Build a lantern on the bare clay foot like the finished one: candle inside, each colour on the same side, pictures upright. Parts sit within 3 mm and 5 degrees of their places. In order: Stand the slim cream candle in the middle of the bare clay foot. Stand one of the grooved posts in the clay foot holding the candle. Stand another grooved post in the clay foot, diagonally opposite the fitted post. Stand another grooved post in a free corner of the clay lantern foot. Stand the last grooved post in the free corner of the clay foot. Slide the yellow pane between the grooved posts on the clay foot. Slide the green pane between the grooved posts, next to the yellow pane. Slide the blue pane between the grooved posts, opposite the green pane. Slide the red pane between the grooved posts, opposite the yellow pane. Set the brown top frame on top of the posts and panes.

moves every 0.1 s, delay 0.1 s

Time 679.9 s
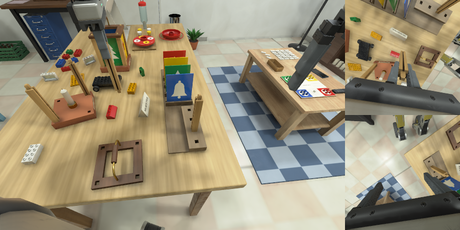C548 R560536297500600500404500528110e611494247 L448549355501600500525500403020e398512306 E516548

L449499515500497500500e487501489
L449499514500497500500e488503489
L448501513500497501500
L448502512500497501500
L448503511500496500500
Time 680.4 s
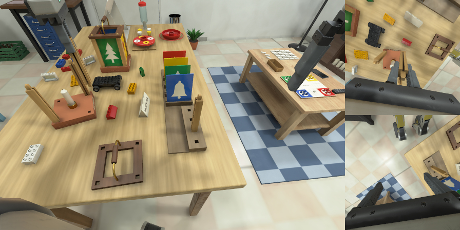C548 R560536297500600500404500528110e611494247 L420549363500600500530500405020e391513300 E516548

L448503511501496500500
L448504510501497501500
L448506509500497501500
L450512509500497501500
L455519509
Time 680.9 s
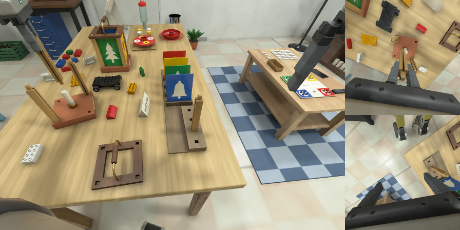C548 R560536297500600500404500528110e611494247 L392551369501600500536500407020e390515299 E516548

L467531506500498500500
L480540504
L491535503
L497523501501500501500
L501511500
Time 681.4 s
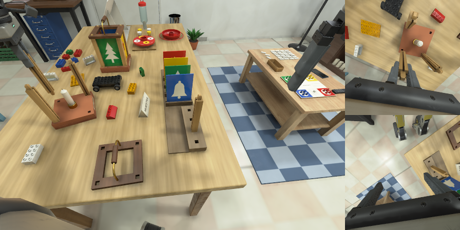C548 R560536297500600500404500528110e611494247 L376567371501600499539499408020e392520302 E516548

hold
hold
hold
hold
L500506501
L500513501
